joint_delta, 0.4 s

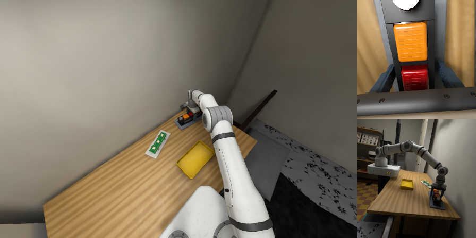R joints -53 70 49 0 62 65, 502 580 911, 0 -1 -100, 21 98 -1, 76. Torso joints 606. Base. Head 45 50. Camera -22 205 1633, 46 45 -77, 71 -71 0

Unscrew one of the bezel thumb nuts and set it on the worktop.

R500503500500498505474 B500500500
